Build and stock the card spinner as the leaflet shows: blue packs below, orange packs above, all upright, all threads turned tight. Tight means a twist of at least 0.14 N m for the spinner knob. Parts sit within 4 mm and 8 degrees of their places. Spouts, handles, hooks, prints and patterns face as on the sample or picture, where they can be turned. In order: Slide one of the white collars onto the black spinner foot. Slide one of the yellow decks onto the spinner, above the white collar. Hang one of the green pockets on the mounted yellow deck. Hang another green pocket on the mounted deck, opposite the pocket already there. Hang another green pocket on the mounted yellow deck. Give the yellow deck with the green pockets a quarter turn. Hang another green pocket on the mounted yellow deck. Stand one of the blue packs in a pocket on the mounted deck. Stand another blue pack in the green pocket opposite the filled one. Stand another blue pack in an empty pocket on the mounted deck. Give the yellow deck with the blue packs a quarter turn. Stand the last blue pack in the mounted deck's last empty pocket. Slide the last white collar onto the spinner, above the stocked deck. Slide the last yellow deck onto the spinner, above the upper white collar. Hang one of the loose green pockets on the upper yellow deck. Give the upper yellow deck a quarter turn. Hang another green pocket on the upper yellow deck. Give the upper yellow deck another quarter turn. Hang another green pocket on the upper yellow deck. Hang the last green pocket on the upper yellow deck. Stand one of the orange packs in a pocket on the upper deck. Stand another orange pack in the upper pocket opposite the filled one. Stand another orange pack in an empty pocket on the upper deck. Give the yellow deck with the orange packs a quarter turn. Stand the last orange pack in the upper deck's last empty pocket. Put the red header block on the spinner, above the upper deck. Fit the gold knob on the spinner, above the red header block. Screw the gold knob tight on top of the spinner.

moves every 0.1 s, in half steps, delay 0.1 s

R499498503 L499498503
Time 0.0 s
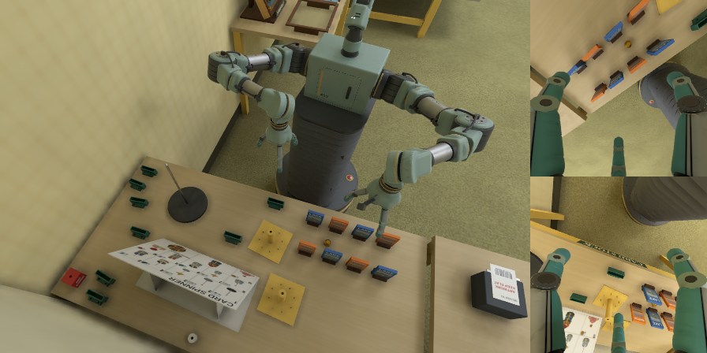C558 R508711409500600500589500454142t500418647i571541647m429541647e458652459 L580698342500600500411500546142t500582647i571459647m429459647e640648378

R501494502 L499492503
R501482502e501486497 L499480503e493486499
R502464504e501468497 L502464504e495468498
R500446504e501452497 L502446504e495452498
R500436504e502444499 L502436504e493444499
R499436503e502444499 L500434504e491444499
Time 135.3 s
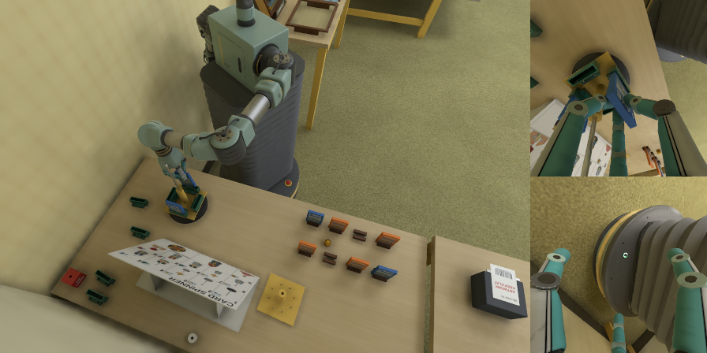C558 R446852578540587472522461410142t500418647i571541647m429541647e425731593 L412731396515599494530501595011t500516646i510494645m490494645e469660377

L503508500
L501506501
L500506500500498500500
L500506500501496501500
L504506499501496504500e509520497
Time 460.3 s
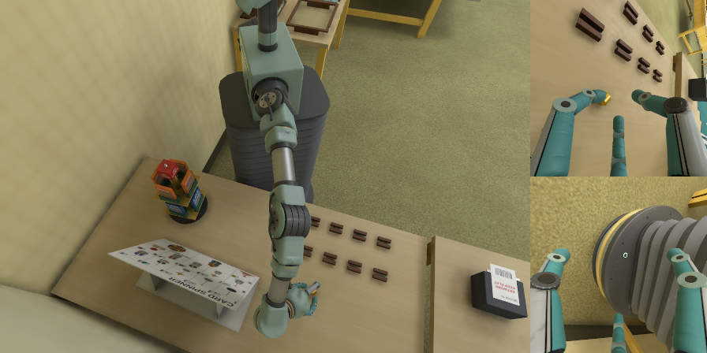C558 R508852546521587456474461412142t500418647i571541647m429541647e496731567 L535751291560567543555426539043t500530647i526485647m474485647e511667319

hold
hold
hold
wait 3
L501494502
hold
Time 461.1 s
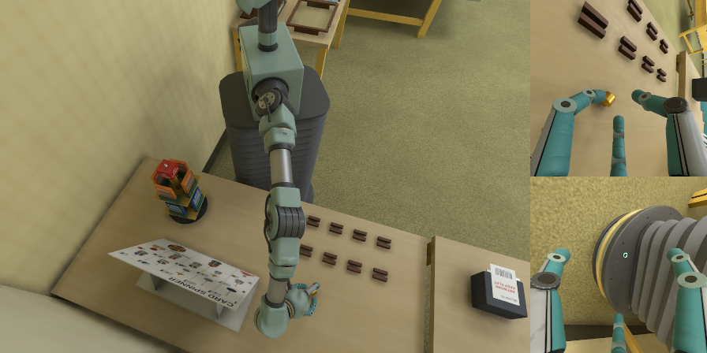C558 R508852546521587456474461412142t500418647i571541647m429541647e496731567 L535753291560567543555426539043t500530647i526485647m474485647e509669319

hold
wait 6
L508508509500504500500
L517520513500508500500
L520530516499510498500
L517534513498508499500
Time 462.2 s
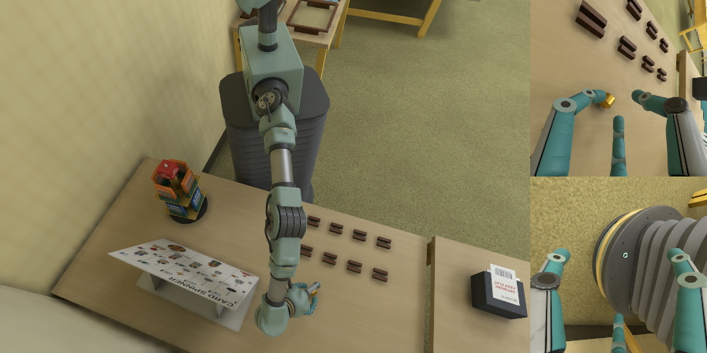C558 R508852546521587456474461412142t500418647i571541647m429541647e496731567 L536756292562567541556426537043t500530647i526485647m474485647e510669319

L510534509
L505530504500502500500
L502518501
hold
hold
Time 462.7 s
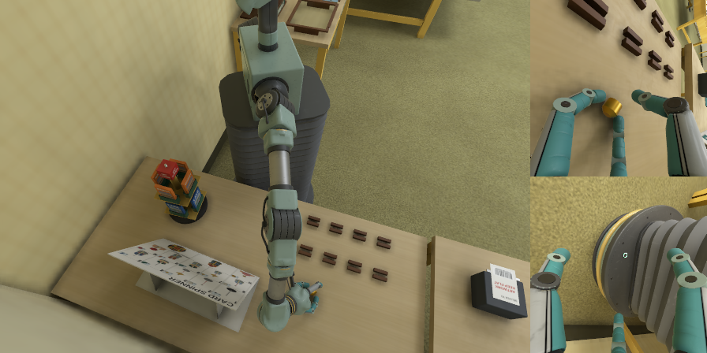C558 R508852546521587456474461412142t500418647i571541647m429541647e496731567 L538763293563567539556425536043t500530647i526485647m474485647e507674320

hold
Lt500494500i495503500m507504500
L501498502m509505500
Lt500494500i495503500m504502500
Lt500494500i495503500m504502500
Lt500496498i495503498m504502498
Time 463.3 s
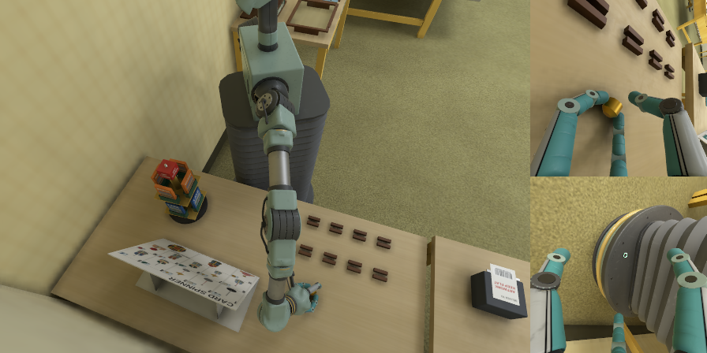C558 R508852546521587456474461412142t500418647i571541647m429541647e496731567 L538763293563567539556425536031t500524647i521488647m480489647e507674320

Lt500495497i492504496m508505496
Lt500495497i491505495m510505495e508504500
hold
hold
hold
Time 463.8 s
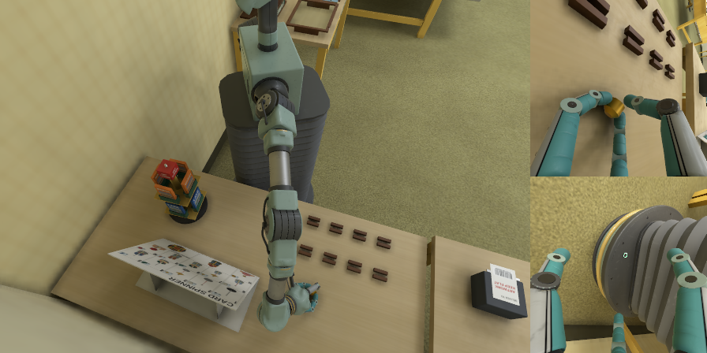C558 R508852546521587456474461412142t500418647i571541647m429541647e496731567 L538763293563567539556425535021t500516644i519492645m482492645e508674320

hold
L503494503493500509500
L507494506488500519500
L510492507484500527500
L508492509483500529500
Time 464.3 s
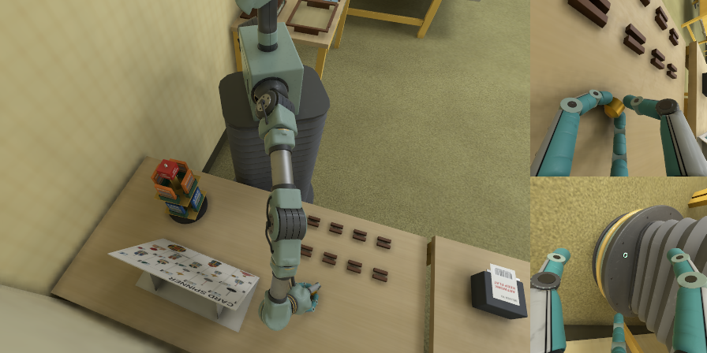C558 R508852546521587456474461412142t500418647i571541647m429541647e496731567 L539763294559572536561431539021t500516644i519492645m482492645e515667320

L509492507484500527500
L509494507484500527500
L509494507484500527500
L508494509482498526500
L508494509482500526500
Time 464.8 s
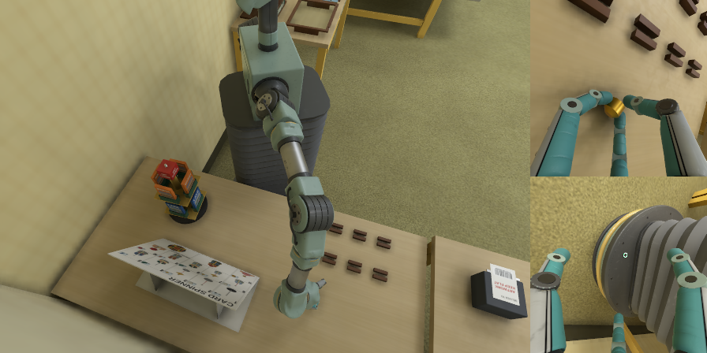C558 R508852546521587456474461412142t500418647i571541647m429541647e496731567 L540762295542587526574451546021t500516644i519492645m482492645e528654322

L509496507484500527500
L509496507484500527500
L509498507484500527500
L509498507484500527500
L509498507484500527500
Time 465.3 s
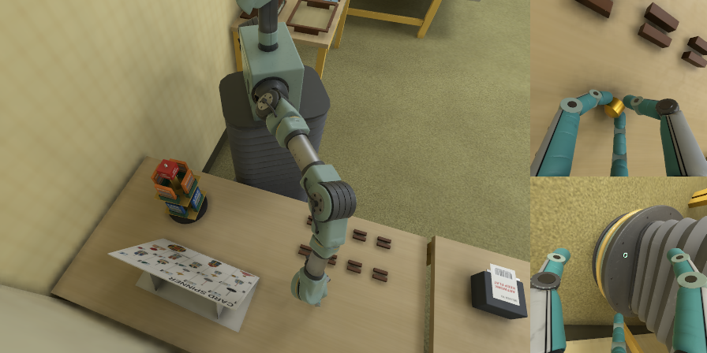C558 R508852546521587456474461412142t500418647i571541647m429541647e496731567 L541763295524596515581471551021t500516644i519492645m482492645e537648325

L509498507484500527500
L509498507484500527500e561494532
L509498507484500527500e568500538
L509500507482500526500e569508541
L509502507485500525500
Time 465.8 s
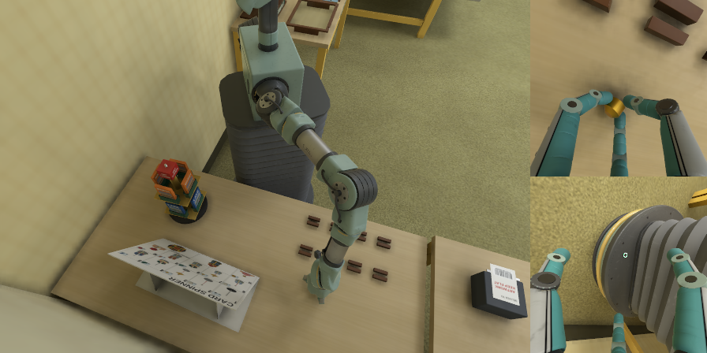C558 R508852546521587456474461412142t500418647i571541647m429541647e496731567 L543763296502600501585498553021t500516644i519492645m482492645e554646334

L507504506485500523500
L505502506m508502497
L503498505496500505500
L501498504501500498500
L501498502504500495500
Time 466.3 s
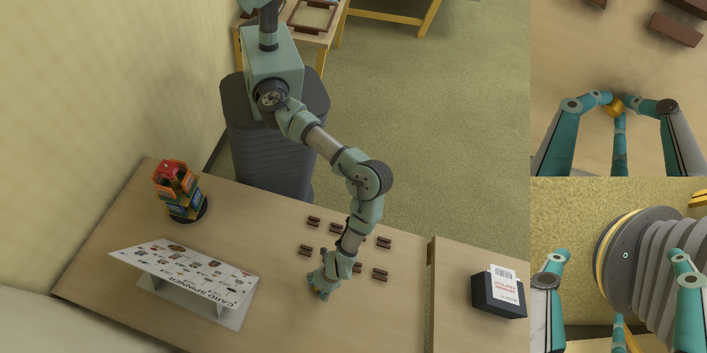C558 R508852546521587456474461412142t500418647i571541647m429541647e496731568 L544764297490599493584513553021t500516644i519493645m482492645e561648339

L501498502504500495500
L501498502504500495500
L503498505504500495500
L503498505504500495500
L501498502504500493500
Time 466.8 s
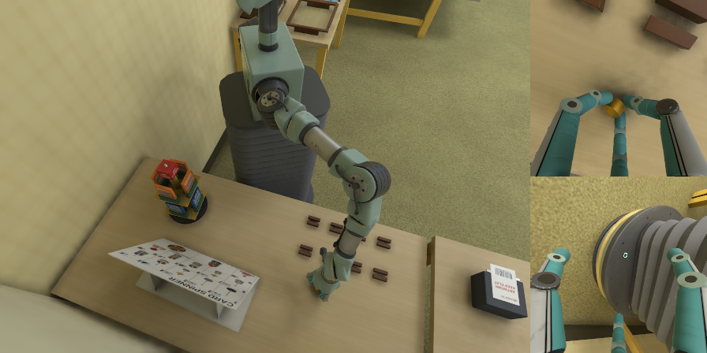C558 R508852546521587456474461412142t500418647i571541647m429541647e496731568 L544765297493600496584508553021t500516644i519493645m482493645e559647337

L499500502504500493500
L499500502504500493500
L501500502504500493500
hold
hold
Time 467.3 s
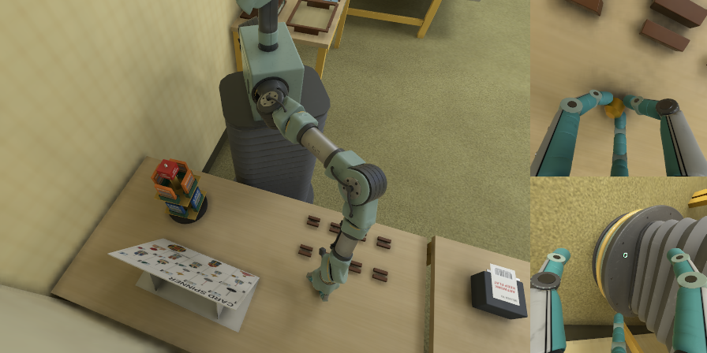C558 R508852546521587456474461412142t500418647i571541647m429541647e496731568 L545765298499600499585501553021t500516644i519493645m482493645e555646334

hold
hold
Lt500503501i496499499m504499499
Lt500510503i503495501m497495501
Lt500514503i507492502m492492502
Li508492502m491492502
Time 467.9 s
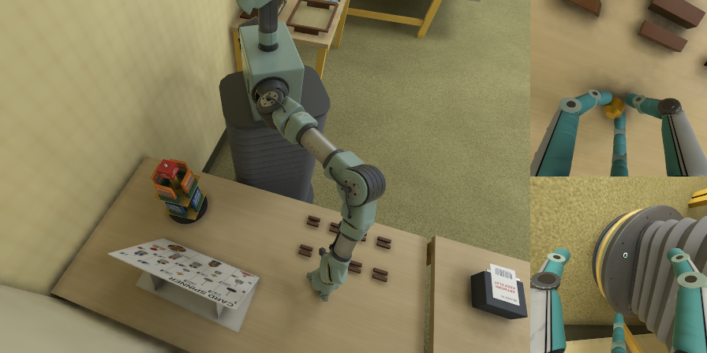C558 R508852546521587456474461412142t500418647i571541647m429541647e496731568 L545765298499600499585501553028t500522646i520490646m481490646e555646334

Li506495501m493495501
Lt500503500i503498500m497498500
Li501500500
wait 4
L499482502
L499466502
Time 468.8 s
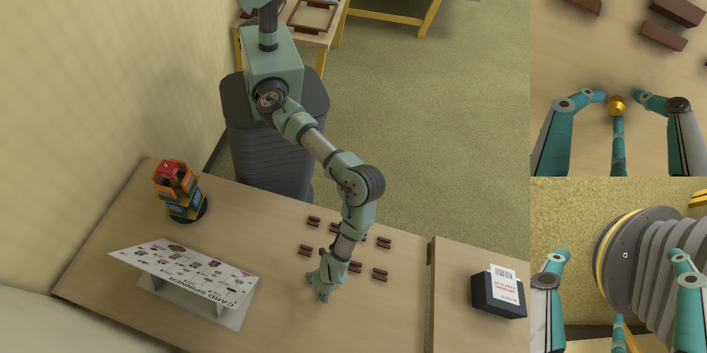C558 R508852546521587456474461412142t500418647i571541647m429541647e496731568 L545765298499600500585501553046t500531647i527485647m473484647e555646334

L499452502
L499450502
L500454500
L499464502e511476513
L499478502e510490509
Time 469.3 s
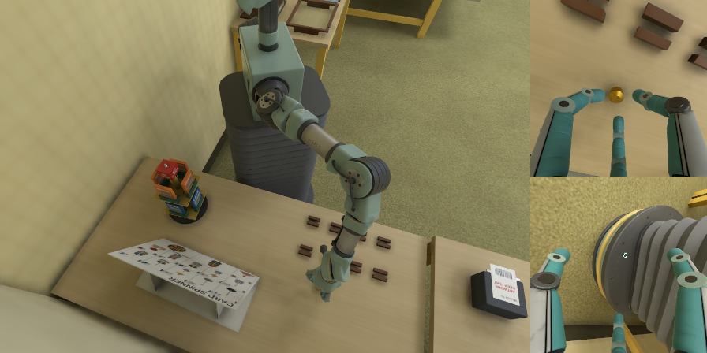C558 R508852546521587456474461412142t500418647i571541647m429541647e496731568 L545756298499600499585501553046t500531647i527485647m473484647e556639336

L499488502
hold
hold
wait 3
L498500501
hold
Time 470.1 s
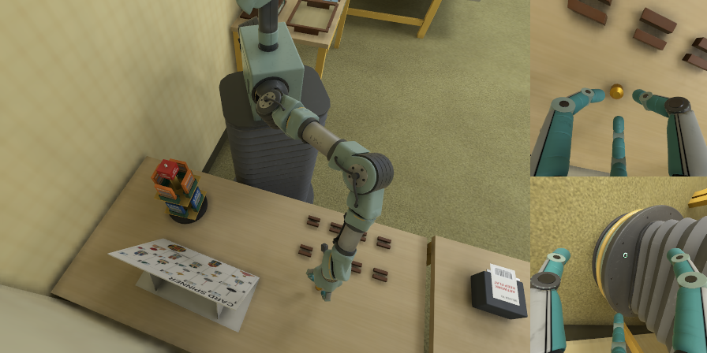C558 R508852546521587456474461412142t500418647i571541647m429541647e496731567 L545754298499600500585501553046t500531647i527485647m473484647e557638338

hold
hold
L488484511502518501500t500499500i499501500m501501500
L477470522503536503500t500496499i494503498m506503498
L463454535507558506500t500499500i499500500m501500500
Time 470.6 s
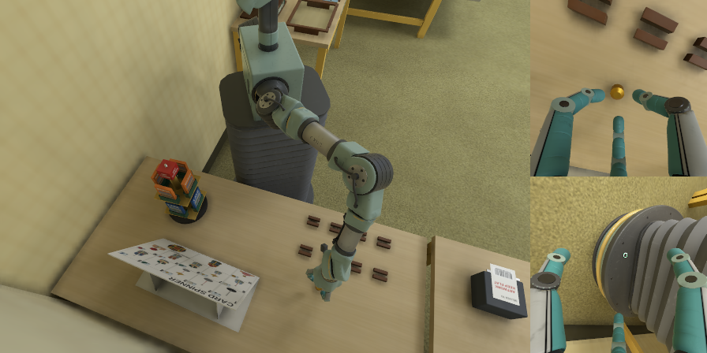C558 R508852546521587456474461412142t500418647i571541647m429541647e496731567 L544754298499600500586501551046t500531647i527485647m473485647e557638337

L457448542509570507500
L448442543509582511500m498499501e515470521
L444442544509588513500e515476521
L439442539510590515500e513482518
L436446534510592517500
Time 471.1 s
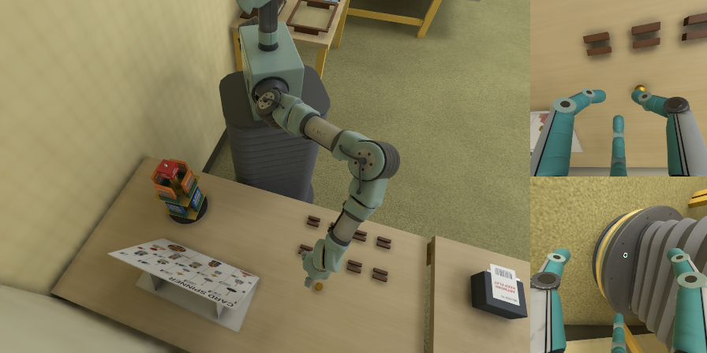C558 R508852546521587456474461412142t500418647i571541647m429541647e496731568 L533741308494599509599507490043t500530646i526485647m475485647e560629343

L434448527507592521500
L433452524506592523500
L432456518505590524500
L433458516505590526500e495510490
L436460513502586528500e495514490
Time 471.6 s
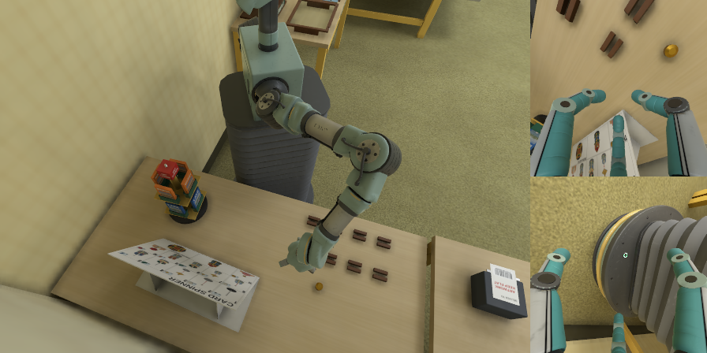C558 R508852546521587456474461412142t500418647i571541647m429541647e496731568 L519731313489597519571521433043t500530646i526485647m474485647e560628343

L438462511501582527500e495512490
L441464510501578527500e489514487
L445464511501572527500
L462476508501548519500
L482488503499522510500
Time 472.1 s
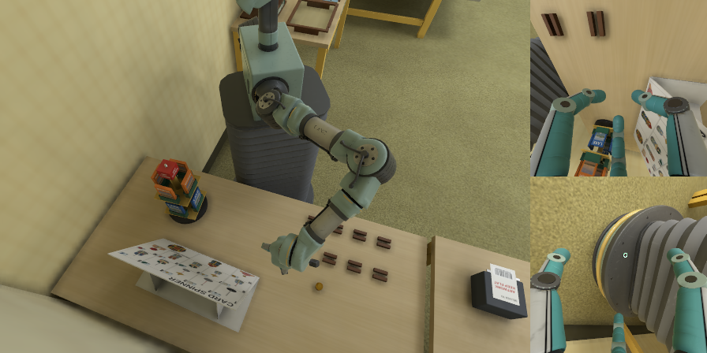C558 R508852546521587456474461412142t500418647i571541647m429541647e496731567 L504722316484594530506532405043t500530646i526485647m474485647e557631339

L496496501
hold
hold
B497502502
B490507508
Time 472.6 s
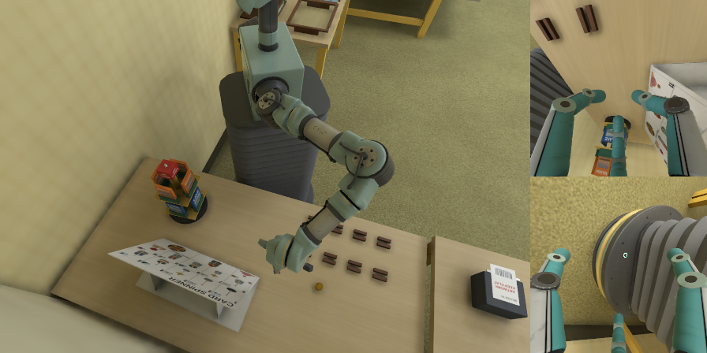C558 R508852546521587456474461412142t500418647i571541647m429541647e496731567 L503722316483594531500532405043t500530646i526485647m474485647e557631339

B479515517
B467523527
B457529534
B450533539
B447536542
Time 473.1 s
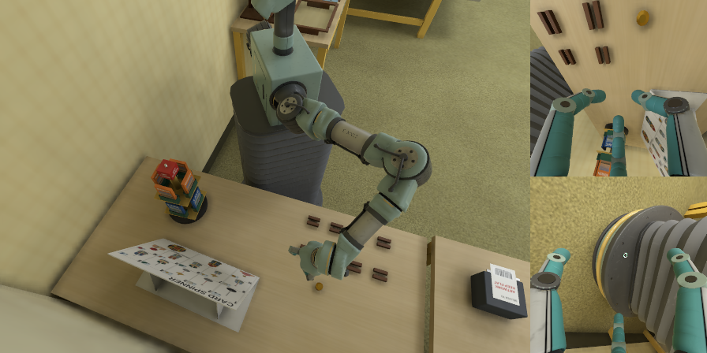C558 R520852538525587458483461409142t500418647i571541647m429541647e507731558 L537722309480594529510532406043t500530646i526485647m474485647e589631338

B446536543
B449534541
B454530537
B462525531
B472519523
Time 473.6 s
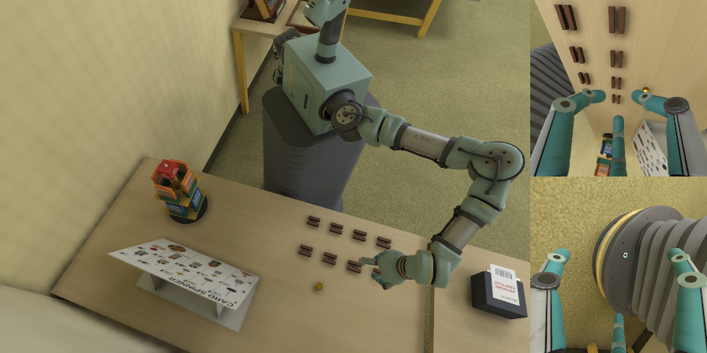C558 R537852529530587462495461408142t500418647i571541647m429541647e519731548 L584722304476593526522532408043t500530646i526485647m474485647e627631339

B483512514
hold
hold
hold
hold
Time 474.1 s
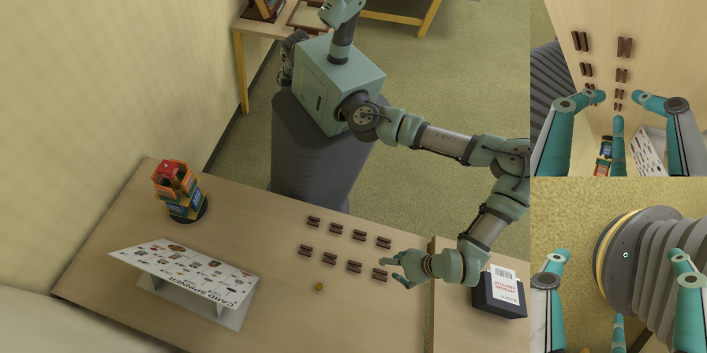C558 R540852527532587463498461408142t500418647i571541647m429541647e524731545 L594721305476594526525531408043t500530646i526485647m474485647e642631341

hold
hold
hold
hold
hold
